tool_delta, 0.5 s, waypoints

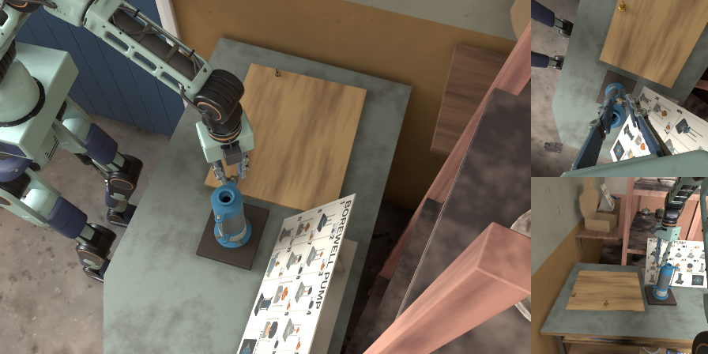R -92 1001 511, 0 100 0, 94 0 34, 29. Base. Camera 2054, -2 89 45, 100 2 0

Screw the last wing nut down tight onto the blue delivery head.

R500500500500500511510 B500500500
